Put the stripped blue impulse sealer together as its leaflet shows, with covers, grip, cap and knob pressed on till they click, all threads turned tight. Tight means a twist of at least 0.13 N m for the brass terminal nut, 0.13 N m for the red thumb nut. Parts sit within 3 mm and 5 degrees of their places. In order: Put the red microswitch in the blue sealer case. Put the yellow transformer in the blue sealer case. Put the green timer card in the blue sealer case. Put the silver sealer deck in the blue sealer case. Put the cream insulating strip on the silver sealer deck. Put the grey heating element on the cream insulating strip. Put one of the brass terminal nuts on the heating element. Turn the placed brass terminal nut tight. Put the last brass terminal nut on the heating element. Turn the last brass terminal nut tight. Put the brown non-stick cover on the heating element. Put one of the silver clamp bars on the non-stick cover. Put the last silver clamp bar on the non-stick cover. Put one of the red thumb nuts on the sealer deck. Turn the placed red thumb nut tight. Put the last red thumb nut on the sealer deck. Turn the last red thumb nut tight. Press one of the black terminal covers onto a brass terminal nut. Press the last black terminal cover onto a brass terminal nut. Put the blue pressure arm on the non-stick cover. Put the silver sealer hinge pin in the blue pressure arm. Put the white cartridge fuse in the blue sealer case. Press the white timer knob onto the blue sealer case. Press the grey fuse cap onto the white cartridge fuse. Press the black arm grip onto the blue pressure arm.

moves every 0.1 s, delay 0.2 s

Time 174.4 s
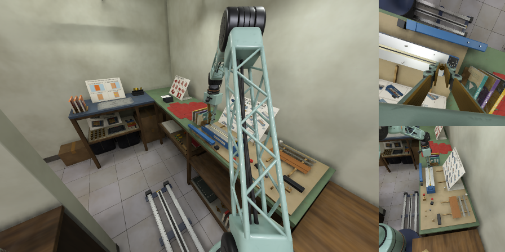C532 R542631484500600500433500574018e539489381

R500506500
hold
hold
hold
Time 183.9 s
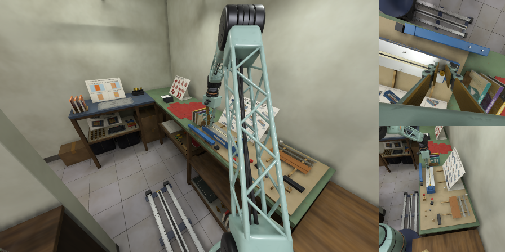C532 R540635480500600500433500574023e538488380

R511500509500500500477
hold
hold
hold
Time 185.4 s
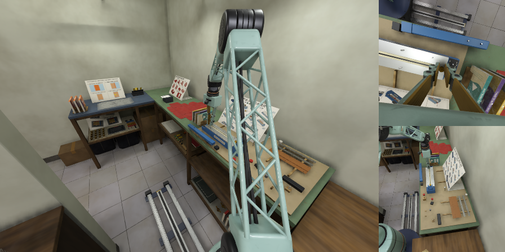C532 R541635483500600500441500581018e538490382

R500500501501520500500
R500500501500520500500
R499500501500520501500
R500500502500520500500
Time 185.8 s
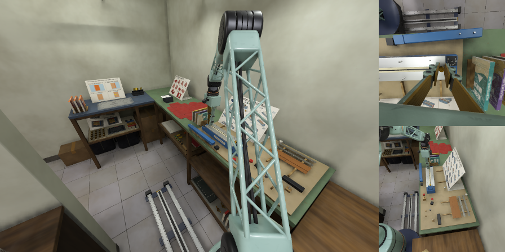C532 R541635484501600500467501594018e538490382

R500500502501520500500
R500500502501520500500
R500500502500520500500
R500500502500520500500
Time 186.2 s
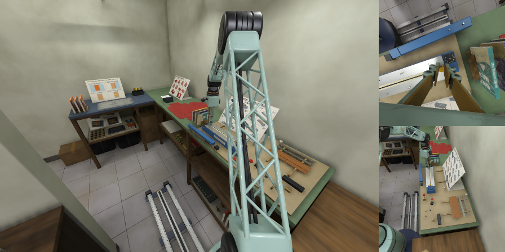C532 R541635484500600500495500600017e538491383

R500500502500519500500
R500500501501512500500
hold
hold
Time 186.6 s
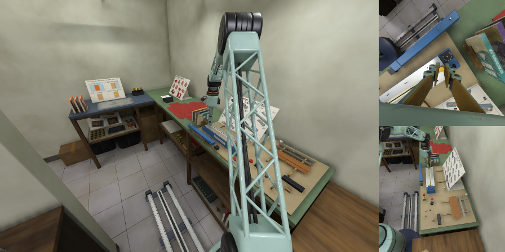C532 R541635485500600499522501597017e538491383

R500500501500501500510
R499500501500501500505
hold
hold
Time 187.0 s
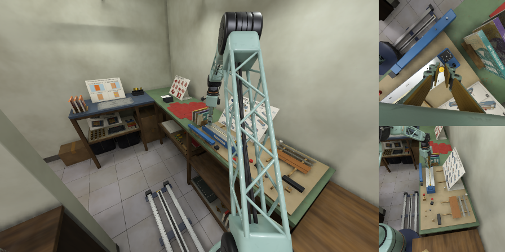C532 R541635485500600499526501597017e538491383

hold
hold
hold
R500500500501500500478
hold
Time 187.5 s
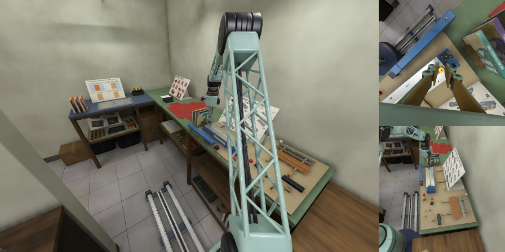C532 R541635485500600499527500596022e538491383

hold
hold
hold
hold
R500500501500508500500
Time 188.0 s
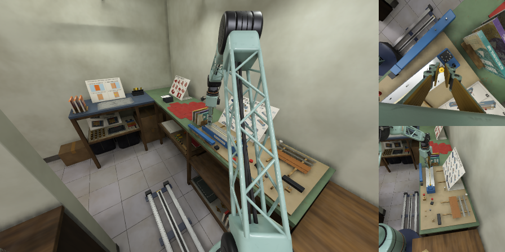C532 R541635485500600500527500596017e538491383

R500500502500516500500
R500500502500521500500
R500500502500520500500
R501500501501513500500
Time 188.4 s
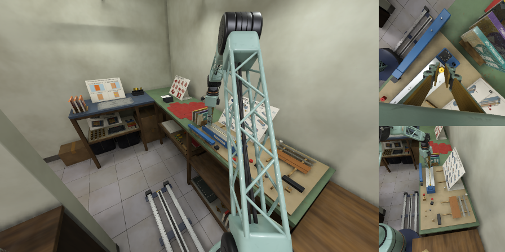C532 R541635485500600500539500592018e538491383

hold
hold
R500500500499501500510
R500500500499501500504
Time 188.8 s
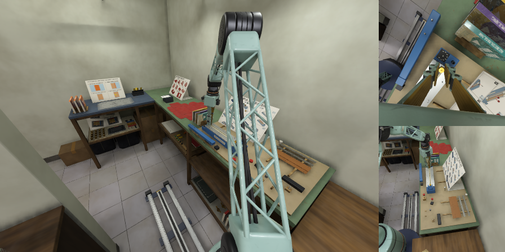C532 R541635485500600501553500585018e538491383

hold
hold
hold
hold
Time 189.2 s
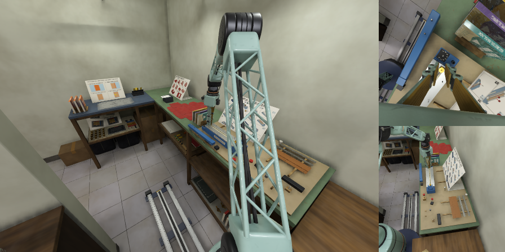C532 R541635485500600500553500585022e538491383

R501492500
R503484498
R512480491500501500500
R522483483500502500540
R534487475500504500540
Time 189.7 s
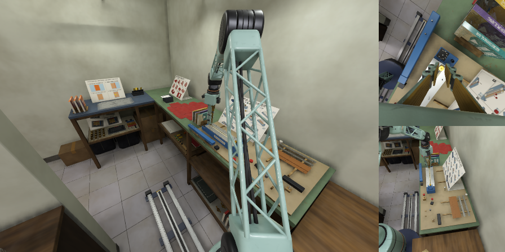C532 R542631485500600500553500585022e539490382

R541489470500505500540
R547493467499505500540
R547495466499505500540
R547497466499505500536
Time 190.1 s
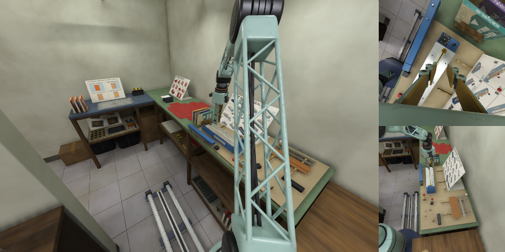C532 R556626474500600501558499581044e545482373

R547497465499505499500
R547499466498505499500
R546500466498505499500
R548502466498505499500
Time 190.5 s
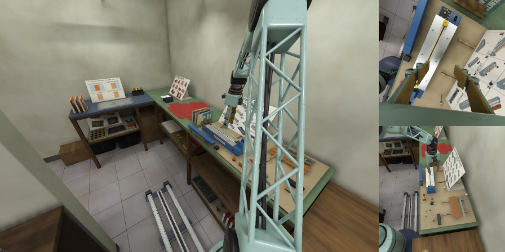C532 R576624460499600501564500577087e555476363

R547502465499505499500
R547503466499505499500
R547503466499505498500
R547504466498505498500
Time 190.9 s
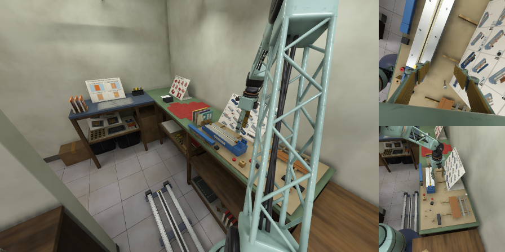C532 R593625448499600501569500573087e564472355

R546505466498505498500
R547507466498505499500
R547507466499505499500
R547508467499505499500
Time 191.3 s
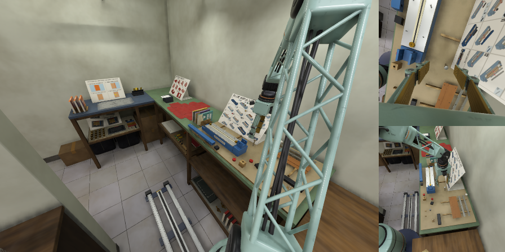C532 R614627432499600501574500567087e573469348

R546510467499505498500
R546511467499505498500
R546513466499505498500
R546516467499505499500
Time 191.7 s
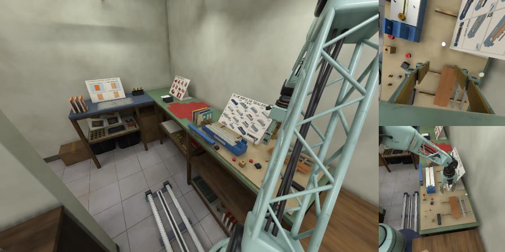C532 R633630418499600501579500561087e583469342

R544519469499505499500
R538521473498504498500
R530521478499503498500
R519520486499502498500
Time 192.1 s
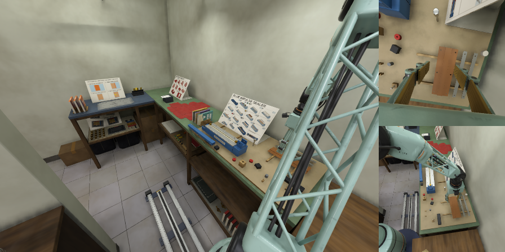C532 R650636406498600501583501556087e595472338

R511516493499502498500
R504510499
R501506500
hold
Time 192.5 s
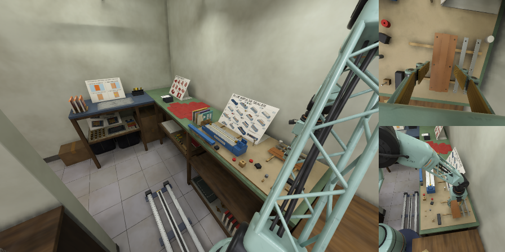C532 R659644399498600501585501553087e603476338

hold
hold
hold
hold
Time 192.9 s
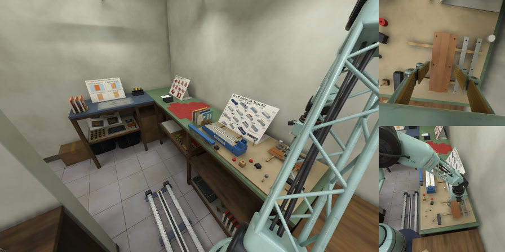C532 R659646399500600500585500553087e603476339

R500507500500500500503
R500512501
R500513501
R500507500
R500503500
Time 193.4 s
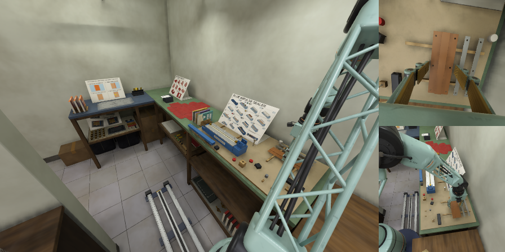C532 R659649399500600500585500553090e604477340

R500502500
hold
R500500500500500500481
hold
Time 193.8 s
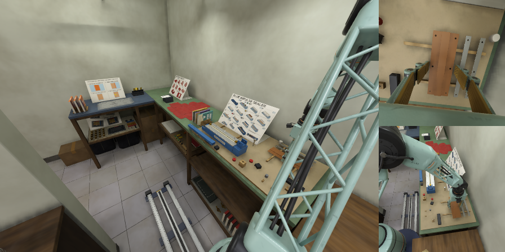C532 R659650399500600500585500553090e605478341

hold
hold
hold
hold
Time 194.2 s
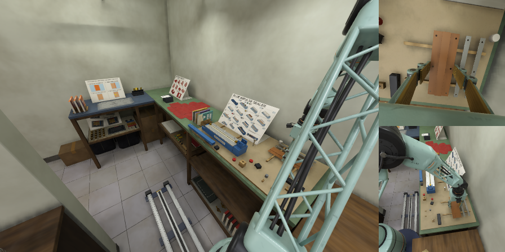C532 R659650399500600500585500553079e605478341

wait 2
R500490500
R499480500
R494468503
R487465508
R474465514
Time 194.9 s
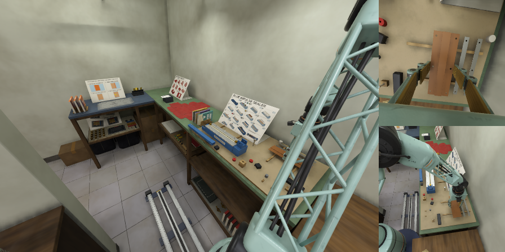C532 R659646399500600500585500553079e603476340

R463469521
R455475526
R452480527
R451484528
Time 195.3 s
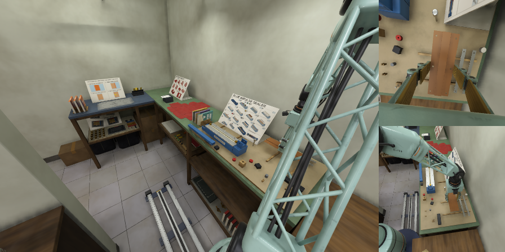C532 R647631406501600500585499553079e592469336

R451486528
R450489528
R450491528
R450493529
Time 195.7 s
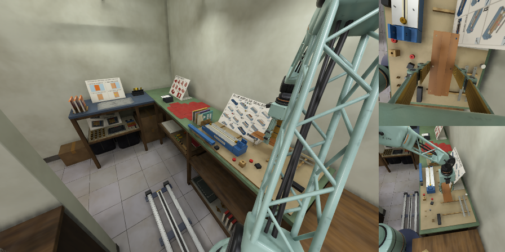C532 R627624417502600499585499553079e580466338

R449494529501501502500
R449495529
R449496529
R450499529
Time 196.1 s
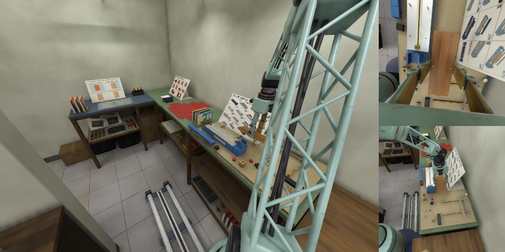C532 R609621428502600499585499552079e569465342

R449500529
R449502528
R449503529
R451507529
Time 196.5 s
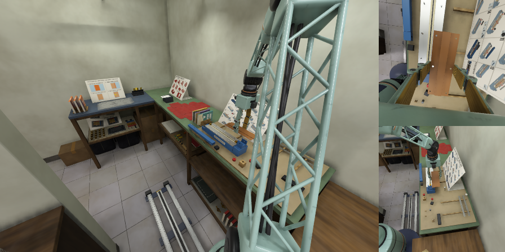C532 R585620441501600499585499552079e559466348

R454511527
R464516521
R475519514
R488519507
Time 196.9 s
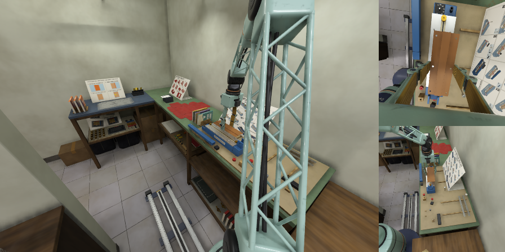C532 R568622451501600499585499552079e550470356

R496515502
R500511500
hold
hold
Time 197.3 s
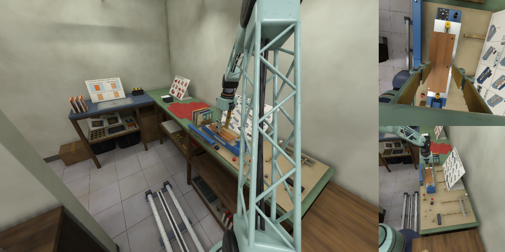C532 R561630454501600499585500552071e548473362

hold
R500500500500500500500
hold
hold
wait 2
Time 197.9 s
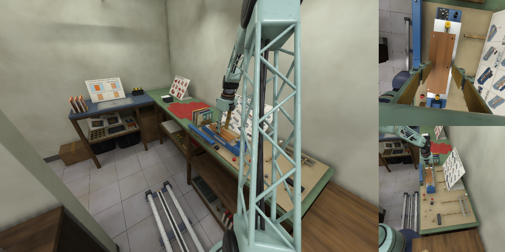C532 R561631454500600500585500552071e548474362

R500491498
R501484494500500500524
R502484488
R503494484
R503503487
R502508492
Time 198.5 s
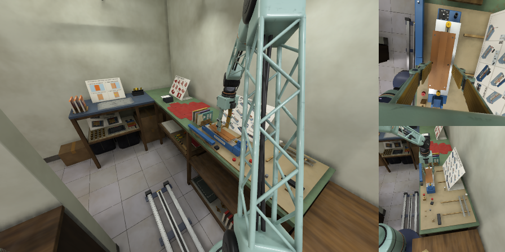C532 R561626453500600500585500552072e548471358

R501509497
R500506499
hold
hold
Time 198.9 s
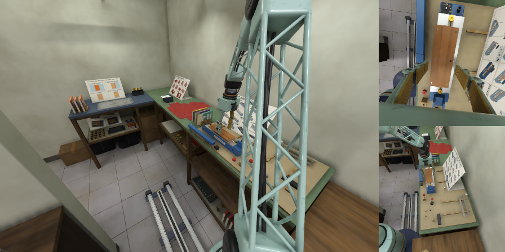C532 R562628448500600500585500552095e548470356

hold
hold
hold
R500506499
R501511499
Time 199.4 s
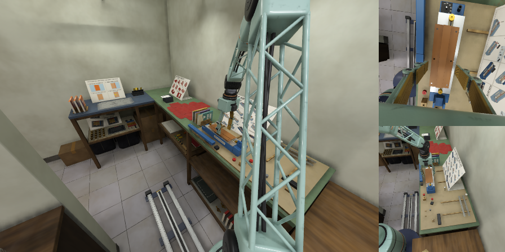C532 R562629448500600500585500552095e549470357

R501512499
R501508499
hold
R500501500
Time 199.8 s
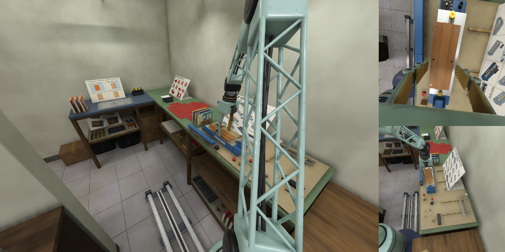C532 R562633448500600500585500552095e549471359

hold
R500500500500499500476
hold
hold
hold
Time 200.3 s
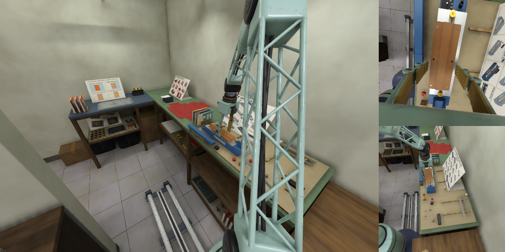C532 R563633448500600500585500553095e549472359

hold
hold
hold
hold
